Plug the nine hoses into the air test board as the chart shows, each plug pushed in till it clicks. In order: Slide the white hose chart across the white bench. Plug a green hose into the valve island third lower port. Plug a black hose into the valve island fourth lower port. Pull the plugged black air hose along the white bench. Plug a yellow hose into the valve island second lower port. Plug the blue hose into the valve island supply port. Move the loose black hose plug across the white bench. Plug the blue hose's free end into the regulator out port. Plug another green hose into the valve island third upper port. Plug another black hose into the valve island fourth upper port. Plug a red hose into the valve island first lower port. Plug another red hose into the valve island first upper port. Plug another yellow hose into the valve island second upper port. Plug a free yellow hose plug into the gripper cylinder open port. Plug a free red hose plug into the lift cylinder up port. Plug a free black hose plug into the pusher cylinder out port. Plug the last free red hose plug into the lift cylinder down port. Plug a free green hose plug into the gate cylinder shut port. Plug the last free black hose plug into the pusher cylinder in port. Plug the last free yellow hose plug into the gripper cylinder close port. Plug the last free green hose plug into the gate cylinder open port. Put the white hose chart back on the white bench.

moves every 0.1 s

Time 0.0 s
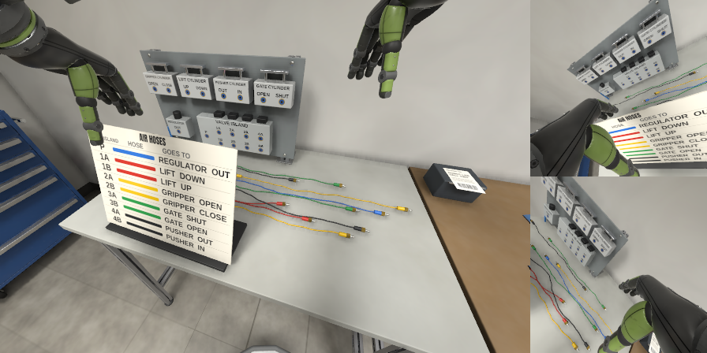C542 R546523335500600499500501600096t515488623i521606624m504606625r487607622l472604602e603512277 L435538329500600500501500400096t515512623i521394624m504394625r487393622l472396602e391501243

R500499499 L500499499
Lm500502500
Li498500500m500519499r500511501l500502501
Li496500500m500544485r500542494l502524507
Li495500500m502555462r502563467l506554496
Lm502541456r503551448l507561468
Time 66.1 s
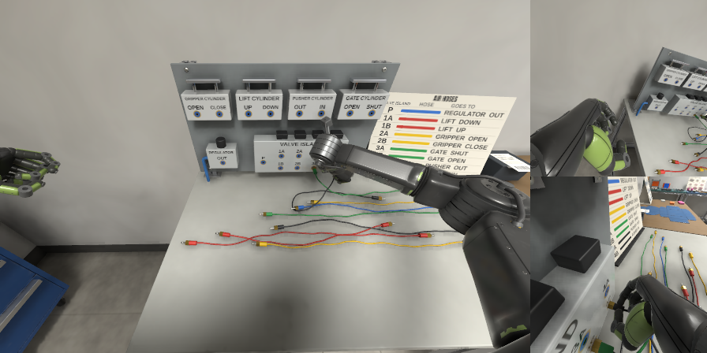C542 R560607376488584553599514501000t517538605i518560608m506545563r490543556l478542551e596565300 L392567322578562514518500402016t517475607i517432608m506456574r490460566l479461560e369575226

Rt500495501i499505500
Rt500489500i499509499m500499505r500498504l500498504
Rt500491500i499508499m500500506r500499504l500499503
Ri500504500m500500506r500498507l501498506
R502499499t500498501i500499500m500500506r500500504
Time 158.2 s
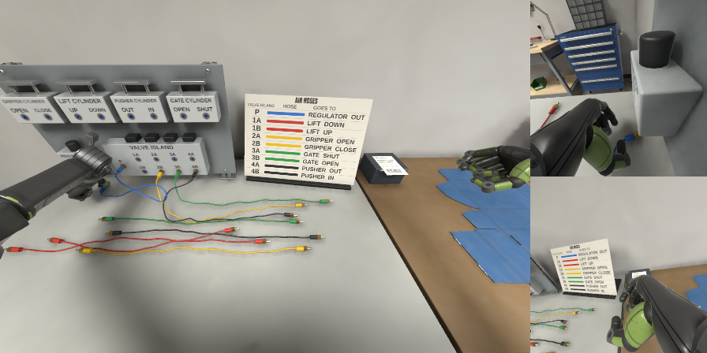C542 R607567324422562514517500599015t517526606i517569608m506543574r490540566l478539559e634564222 L352618370485589543594500533016t517474606i517431607m506456574r490460566l479460559e384567281

L500501502
L499502503
L499502503
L500502503
L499502503
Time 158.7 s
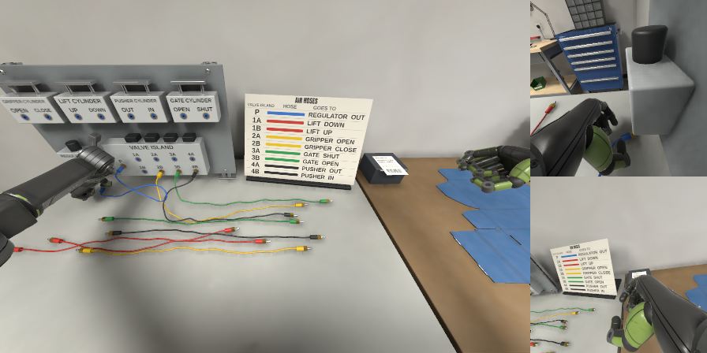C542 R607567324422562513517500599015t517526606i517569608m506543574r490540566l478539559e634564222 L352620372485589543594500533016t517474606i517431607m506456574r490460566l479460559e386567283

L499503504
L499503504500499500500
L499502503
L499502503
L499503502
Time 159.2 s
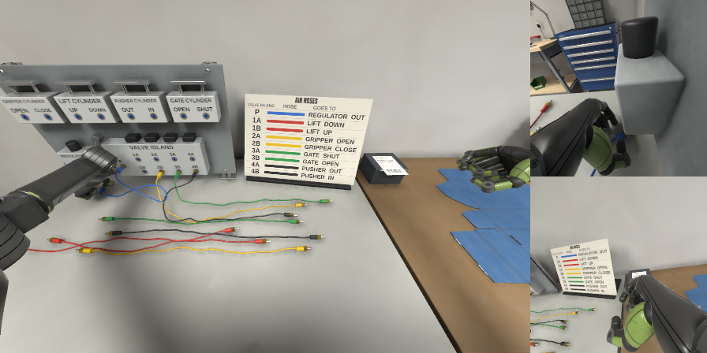C542 R607567324422562513517500599015t517526606i517569608m506543574r490540566l478539559e633564222 L351622374485589543594500534016t517474606i517431607m506456574r490460566l479460559e389568286

L500504501
L499504499
L500504499
L499504499
L500504500
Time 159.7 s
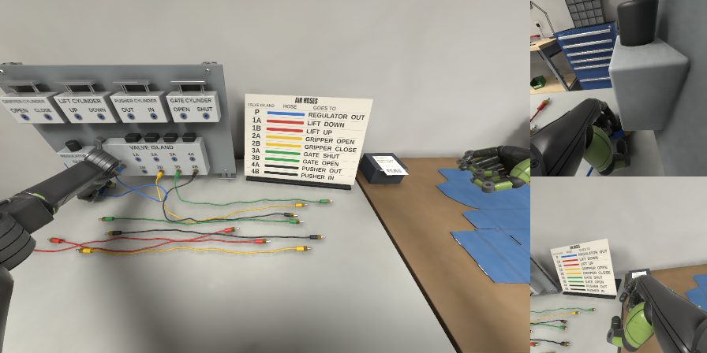C542 R607567323422562514517500599015t517526606i517569608m506543574r490540566l478539559e633564222 L351625374484589543594500534016t517474606i517431607m506456574r490460566l479460559e390569287

L500504499
L500504499
L499504499
L500504499
L500504499
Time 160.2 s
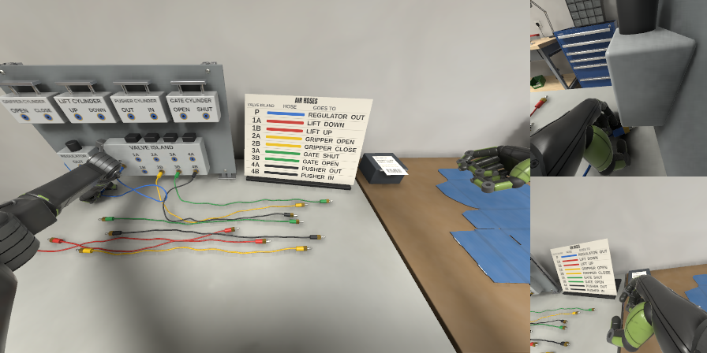C541 R607567324422562514517500599015t517526606i517569608m506543574r490540566l478539559e633564222 L351627375484589543594500534015t518474606i517432607m506456574r490460566l479460559e391571287

L499499499
hold
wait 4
Lt500499500i500501500
Lt500495500i500505500
hold
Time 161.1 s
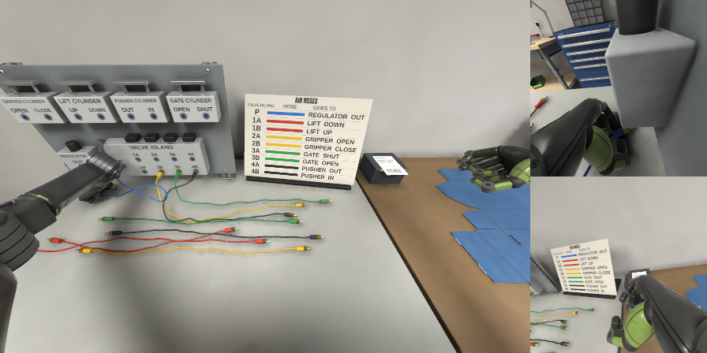C542 R607567324422562513517500599015t517526606i517569608m506543574r490540566l478539559e633564222 L351627374484589543594500534014t517473606i517433607m506456574r490460566l479460559e391570287

L500500499i500505500
Li501505500
Lt500499500i501505500
Lt500498500i501505500
Lt500497500i500505500
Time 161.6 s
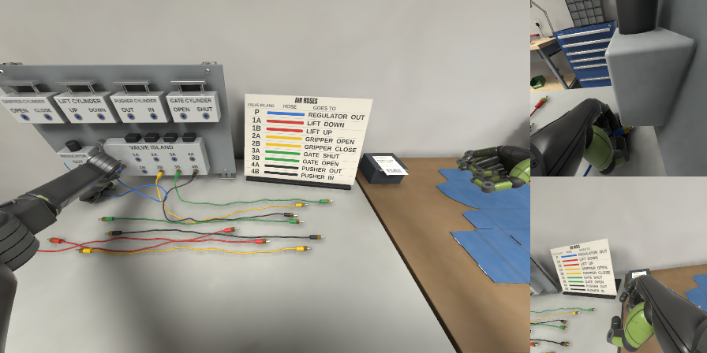C542 R607567324422562513517500599015t517526606i517569608m506543574r490540566l478539559e633564222 L351627374484589543594500534005t518469606i519441608m506456574r490460566l479460559e391570287

Lt500496500i500505500
Lt500496500i499500500
Lt500496498i501504498m500500499
Lt501487493i503512492m500500497r500500497l500500498
Lt502482488i504518487
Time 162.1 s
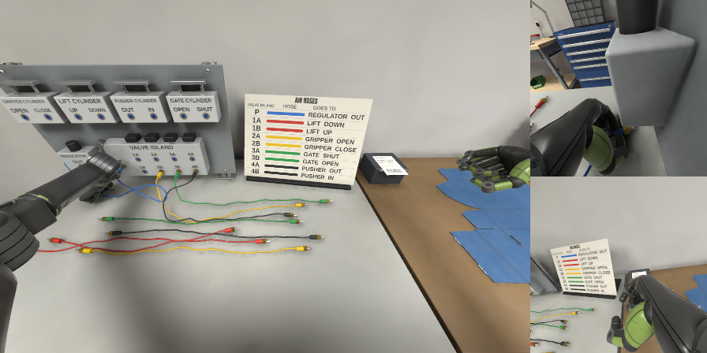C542 R607567324422562513517500599015t517526606i517569608m506543574r490540566l478539559e633564222 L351627374484589543594500534000t518465606i519444607m506456573r490460565l479460559e391570287

Lt502487493i503513492m500500497r500500497l501500497
Lt501491496i502511495m500500497r500500497
L500498498i502510495m500500497l501499498
L500496497m500500497r500500497l500500498
L499493492m500500497r500500497l500500498
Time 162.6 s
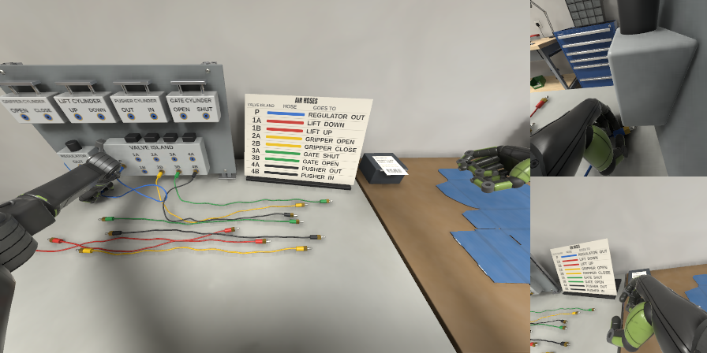C542 R607567324422562513517500599015t517526606i517569608m506543574r490540566l478539559e633564222 L351626374484589543594500534000t518465606i519444607m507456568r490460561l479460555e390570287

L499488486500501500500
L499482476501503500500t501490495m500500497r500499497l500499498
L500477465501504500500
L499471458502506500500t501489494i502511494m500500497l500499498
L498466457502508500500t501487492i502513492m500499498r500499499
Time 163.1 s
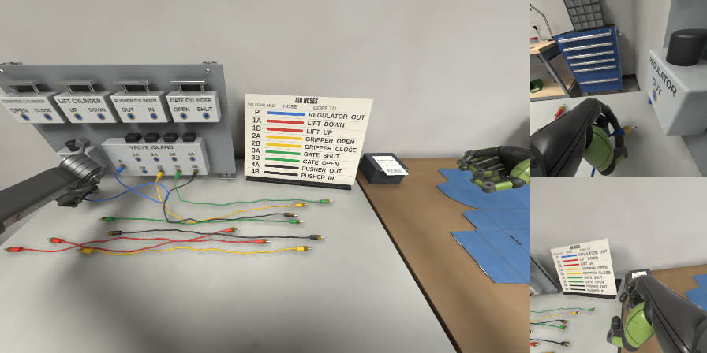C542 R607567323422562513517500599015t517526606i517569608m506543574r490540566l478539559e634564222 L351616360487588545596500528000t518465606i519444607m507456564r490459557l478459552e376565269

L494461466502508500500t502485491i503515490l500499499
L490456481502508500500t502482490i503517489r499498499
L489459498502508500500t502480488i503519487
L489470511501508500500t502482489i503518488
L491486519501508500500t502486492i503514491m500499499r500499499l500500499
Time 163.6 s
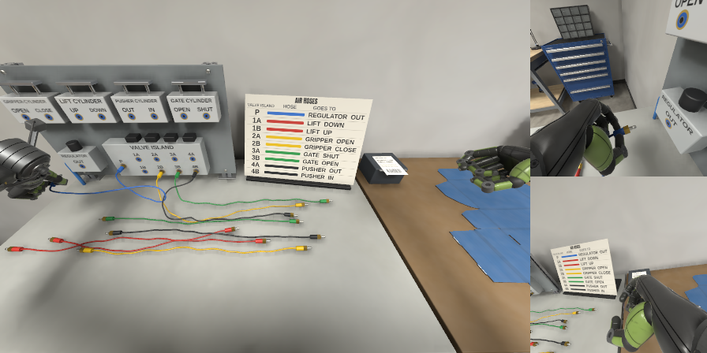C541 R607567324422562514517500599015t517526606i517569608m506543574r490540566l478539559e634564223 L346596353494587550599500513000t518465606i519444608m507455563r490457556l478458551e370559256

L494502523502508500500t501490495i502510494m500499498
L496512521503507501500t501489494i502511493m500500499
L499515518502506501500t501487493i502513492
L499511512502504500500t502484491i501515490m500500501
L500504505501502500500t502485492i502514491
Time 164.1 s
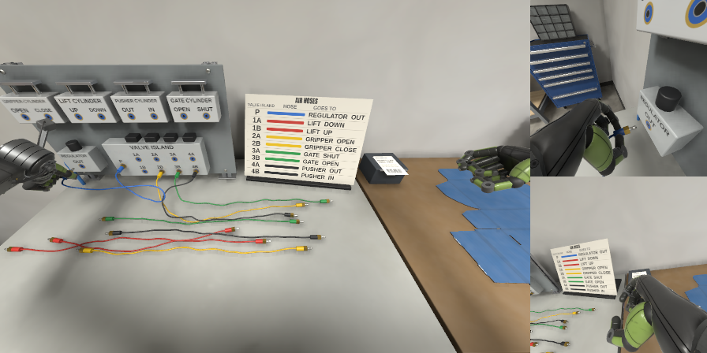C542 R607567324422562514517500599015t517526606i517569608m506543574r490540566l478539559e634564222 L345601363500585553600500501000t518465606i519444608m507455562r490457555l478458550e372561261

Lt501490494i501510494
Lt502490495
L500499499
hold
L500501502
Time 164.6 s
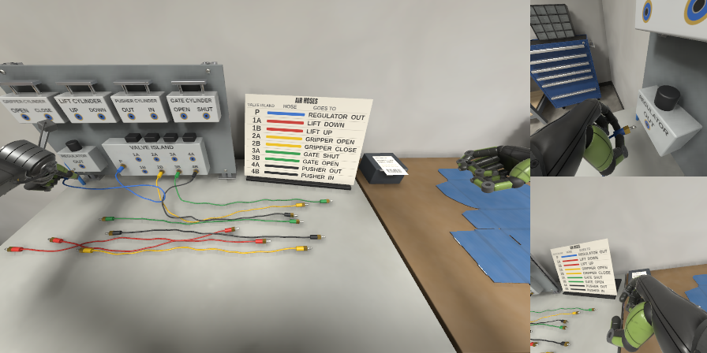C541 R607567324422562514517500599015t517526606i517569608m506543574r490540566l478539559e634564222 L345601364500585553600500500001t518465606i519444608m507454562r490457555l478458550e372561261

L500504505
L500505508
L500505509
L500504508
L500501507
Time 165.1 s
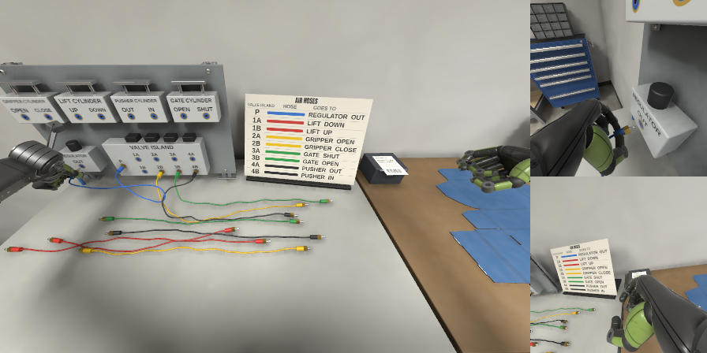C542 R607567324422562514517500599015t517526606i517569608m506543574r490540566l478539559e634564222 L345604368500585553600500500001t518465606i519444608m507454562r490457555l478458550e374562265

L500499507
L500498506
L500498505
L500498503
L501496502t501489494l501500501
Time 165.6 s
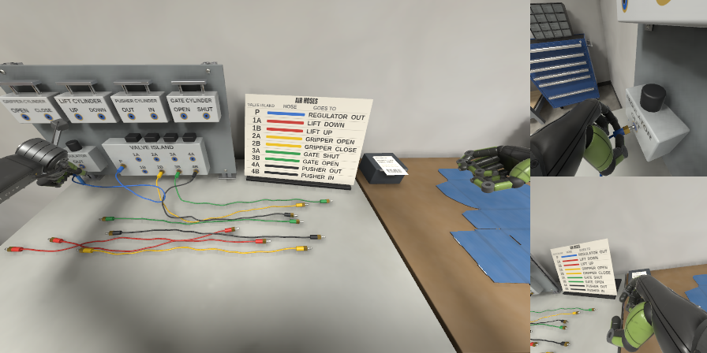C541 R607567324422562514517500599015t517526606i517569608m506543574r490540566l478539559e634564222 L345604371500585553600500501001t518465606i519444608m507454562r490457555l478458550e375562269

L502494502t502487492i503513492
L502495503t502484491i503515490
L502496504t502482490i504517489
Lt502480488i504519487
Lt504478486i505520485
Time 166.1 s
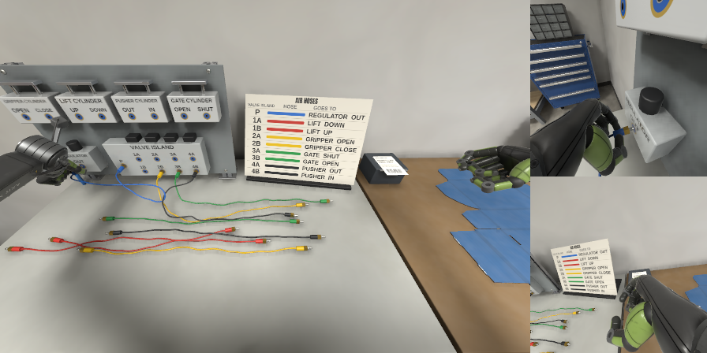C541 R607567324422562514517500599015t517526606i517569608m506543574r490540566l478539559e634564223 L345602371500585553600500501001t517465606i519444608m507454562r490457555l478458551e376562269

hold
hold
hold
hold
L503498506
L504498509
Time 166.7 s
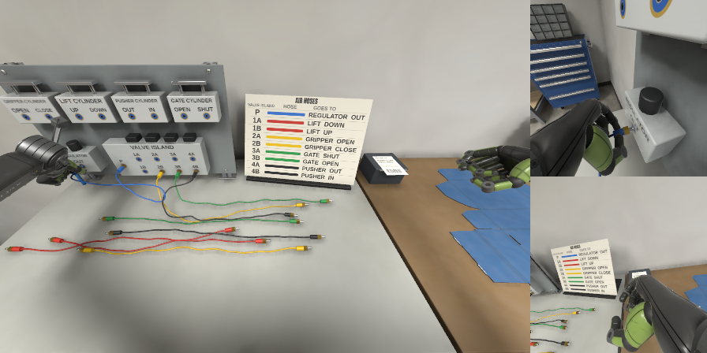C541 R607567324422562514517500599015t517526606i517569608m506543574r490540566l478539559e634564223 L345602372499585553600500501000t517465606i519444608m507454562r490457555l478458551e376562270

L506497510
L507497511
L507498513
L508498514
L508498514
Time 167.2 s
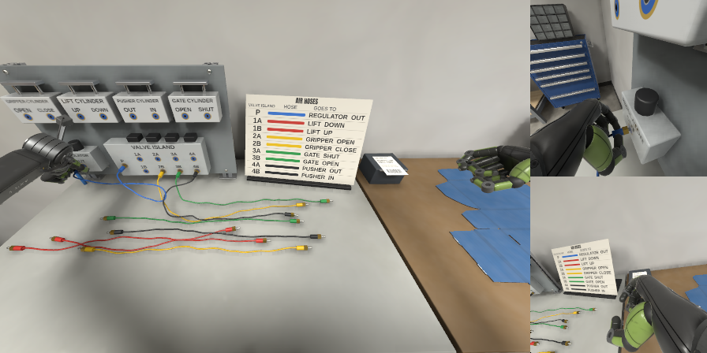C541 R607567324422562514517500599015t517526606i517569608m506543574r490540566l478539559e634564223 L346602374499585552600500502000t516464605i518444608m507454562r490457555l478458551e378562274

hold
hold
hold
hold
L506498506
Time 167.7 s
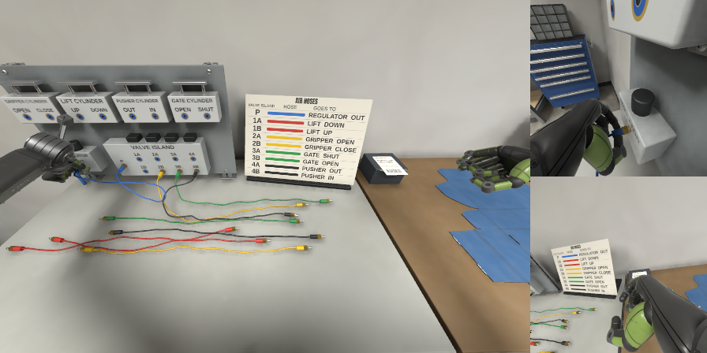C541 R607567324422562514517500599015t517526606i517569608m506543574r490540566l478539559e634564223 L346602375499585553600500502000t516464605i518443608m507454562r490457555l478458551e378562274

L505499503
L504499500
L503499498
hold
L504498499
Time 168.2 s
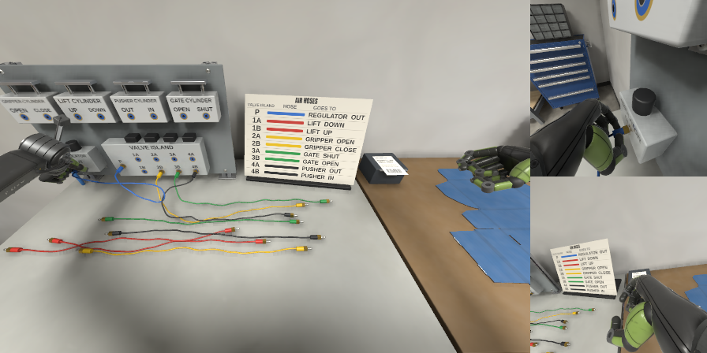C542 R607567324422562513517500599015t517526606i517569608m506543574r490540566l478539559e634564222 L346602373499585553600500501000t518464605i518443608m507454562r490457555l478458551e377562271

hold
hold
L501498499500500500500 B500500500
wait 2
L501498499t502480486
L500498499
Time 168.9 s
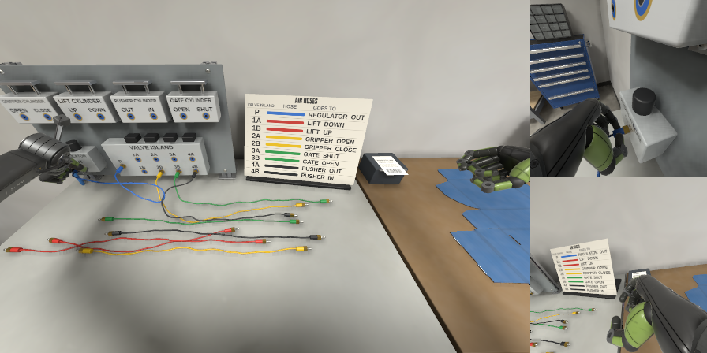C542 R607567324422562513517500599015t517526606i517569608m506543574r490540566l478539559e634564222 L346602373500585552600500501000t518464605i518443608m507454562r490457555l478458551e377562271

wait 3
Lt502480488
Lt500490495i502511494
Lt500501500i500501500
Lt500503500i500498500
Lt501504500i500496500
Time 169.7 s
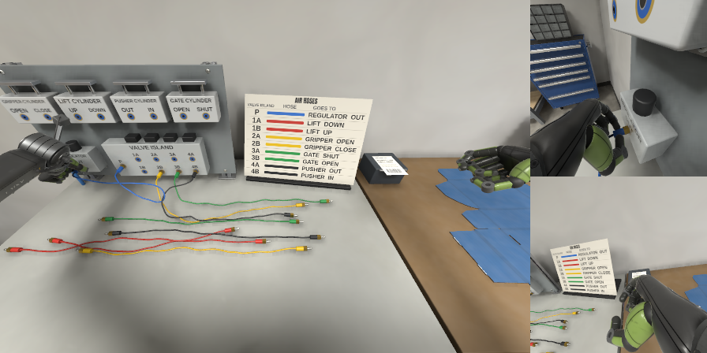C542 R607567324422562514517500599015t517526606i517569608m506543574r490540566l478539559e634564222 L345602373500585553600500501004t518466606i518441609m507454562r490457555l478458551e377562271

Lt500510501i499488499m500501503r500502502l500501502
L500500499i498488498m500501506r500501504l500501503
Lt499505500i499493499r500502507l501502506
Li500499500m500500506l500501504
R499499504 L501497498m500500505r500500504l500500503
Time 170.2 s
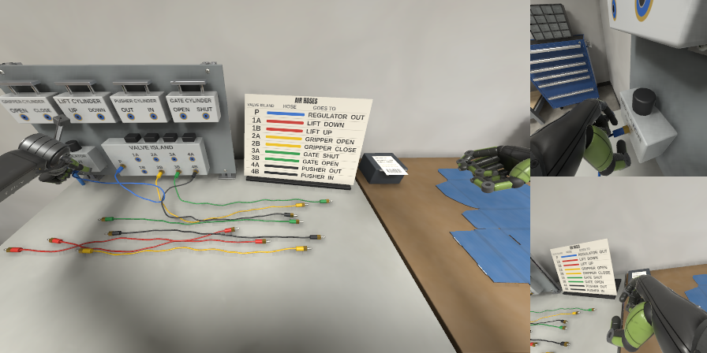C542 R607567324422562514517500599015t517526606i517569608m506543574r490540566l478539559e634564222 L346602373500585553600500501017t517475606i517431608m507456570r490459562l478460556e377562271

R499499512500499499500 L502494497i500501500m500501505r500500502l500500502
R497499524500498498500 L501487491501503500500r500500502
R495499535500498497500 L500481483502506500500
R486501536499498496500 L503477475503510500500r500500502l501500501
R474503531500498495500 L511475470504515499500m500500501r500501501
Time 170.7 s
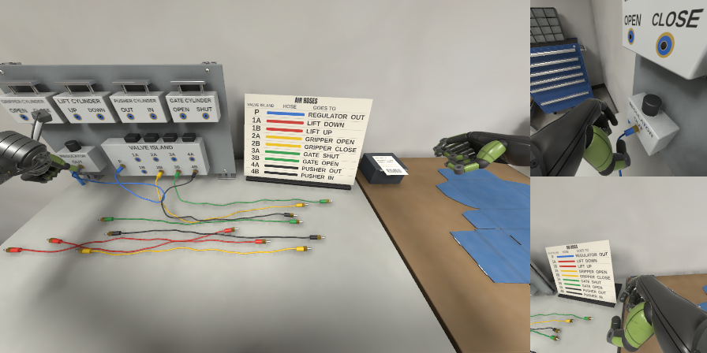C542 R603568339425566510513500599015t517526606i517569608m506543574r490540566l478539559e634556235 L348593365506583555599500489016t517475606i517432608m507457574r490459565l479460558e372560261

R460505520500497495500 L523475473505518499500r500501501
R449507508500497495500 L536478481505520499500l500501501
R443509501500498495500 L548481490505521499500
R441509499500498495500 L555484497504521498500
R441509500500497495500e495489520 L558485499504522497500
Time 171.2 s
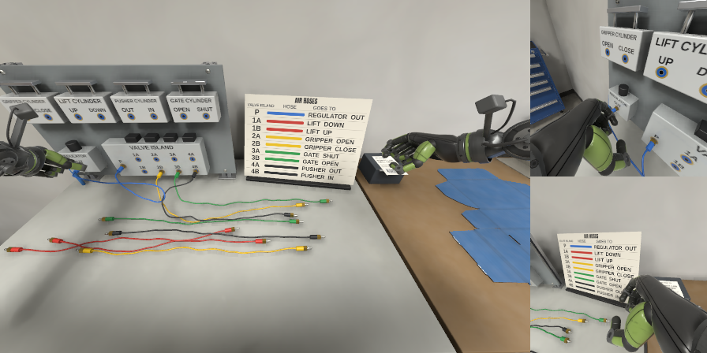C541 R574573343431573505508500600015t517526606i517569608m506543574r490540566l478539559e633552246 L372583358529578556589500454016t517475606i517432608m507457574r490460566l479461560e367557245

R441509500500497495500e493486525 L558484499505522497500
R440509499500497496500e491485528 L556484493505521497500
R440510498500497496500e487483533 L554485486504521496500
R440509498501497496500e483480536 L551486477503521496500
R440509498501497496500 L549487469503521496500
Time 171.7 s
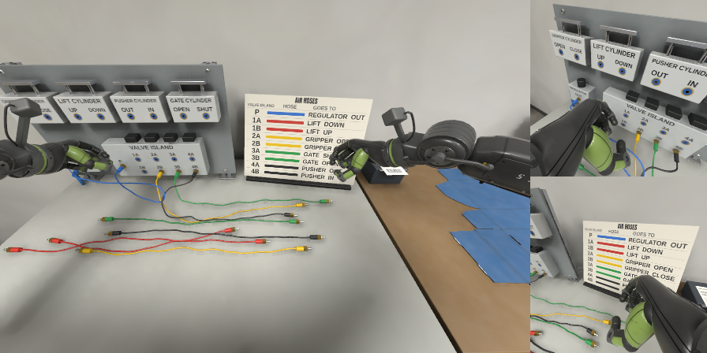C542 R542579343438578501502500600015t517526606i517569608m506543574r490540566l478539559e627543262 L402575350554572545564500423016t517475606i517432608m507457574r490460566l479461560e367556239

R440508498500497495500 L548488465503521496500
R440509499500497495500 L548488465503522495500
R441509499500498496500e462485544 L547488465503522495500
R442509499500498496500e458486541 L547488466502521495500
R447508499501498496500e458490536 L544488468501519495500
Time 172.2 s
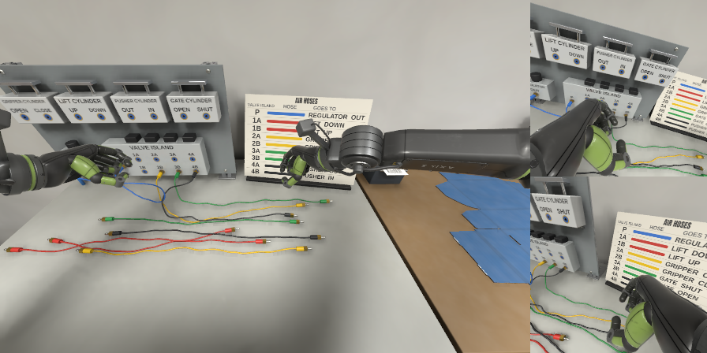C542 R510585343446584497496500600015t517526606i517569608m506543574r490540566l478539559e609534286 L429569330573564523530500405016t517475606i517432608m507457574r490460566l479461560e366555229

R454507498501498497500e462495529 L538490473501516496500
R470504498e474497518 L526492482501511497500
R489502499500499499500e489499507 L512496492
L504498497500502500500
R502498499
